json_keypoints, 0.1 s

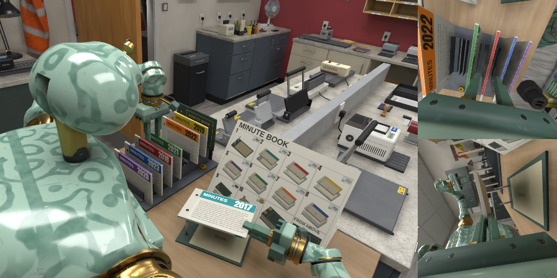R 437 -59 114, -39 92 -4, 3 -2 -100, 6. L 376 367 207, -1 -1 -100, -98 -21 1, 32. Base. Camera -22 -406 715, 55 66 -51, 79 -60 8
{"right": {"points": [483.4, -170.1, 117.9, 436.6, -59.2, 126.8, 437.5, -59.8, 100.5]}, "left": {"points": [376.6, 368.2, 327.3, 350.6, 362.0, 207.5, 401.0, 372.9, 207.1]}, "base": [0.0, 0.0, 0.000]}

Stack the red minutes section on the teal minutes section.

{"right": {"points": [484.0, -170.0, 105.3, 437.3, -59.1, 111.1, 437.8, -59.7, 91.1]}, "left": {"points": [375.3, 368.3, 313.8, 349.9, 362.8, 193.9, 400.3, 373.5, 193.7]}, "base": [-0.1, 0.0, 0.000]}
